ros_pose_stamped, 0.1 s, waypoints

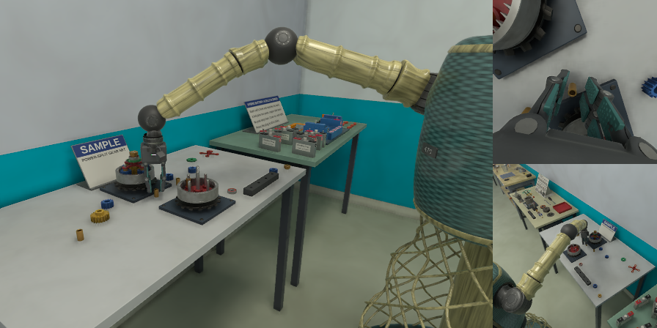R 979 -239 52, 1 -1 -100, 97 24 1, 30. Base. Camera 715 767 483, -4 -94 -33, -100 3 3
pose: {position: {x: 0.9787, y: -0.2387, z: 0.0524}, orientation: {x: 0.615, y: 0.789, z: 0.001, w: 0.006}}
gripper: {position: 0.0302}
base: {forward: 0.0000, left: 0.0000, turn_left: 0.000}

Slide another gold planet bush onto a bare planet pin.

pose: {position: {x: 0.9786, y: -0.2382, z: 0.0382}, orientation: {x: 0.618, y: 0.787, z: 0.000, w: 0.002}}
